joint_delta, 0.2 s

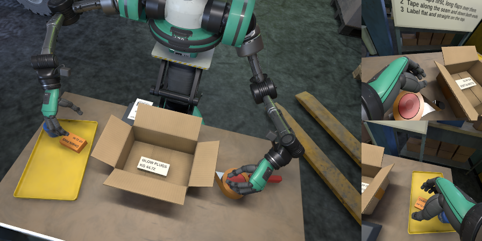R joints 42 73 -37 106 -102 55 -137, 526 -288 158, -5 45 -89, 99 -12 -11, 76, tips 15 1 125, 21 92 126, 4 93 126, -12 93 122, -28 94 107. L joints 28 34 8 86 73 -75 10, 570 310 153, 1 -71 -70, -100 -2 0, 8, tips 15 -35 125, 21 -58 126, 4 -58 125, -12 -59 122, -28 -61 109. Torso joints 253. Base. Camera 881 155 875, -56 -8 -83, -25 96 8

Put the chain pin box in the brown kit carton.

R431547492496469387502499t500500500i500500500m500500500r500500500 L500500500500500500500499t500500499i500501500m500500500r500500500l500500500 B500500500
